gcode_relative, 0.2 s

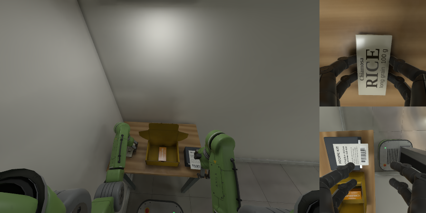R 313 -199 1048, 0 1 -100, -100 0 0, 66, tips 18 -41 146, 18 41 146, -18 41 146, -18 -40 146. L 461 251 876, 0 0 -100, 4 100 0, 52, tips 18 34 147, 18 -34 146, -18 -34 146, -18 34 146. Base. Camera 114 5 1665, 72 4 -70, 6 -100 0

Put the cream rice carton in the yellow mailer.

T1 G91 G1 X0.4 Y0.1 Z-0.1 A0.0 B0.0 C0.0 S65.6
T2 G91 G1 X-2.0 Y-3.3 Z16.6 A0.0 B0.0 C0.0 S37.2
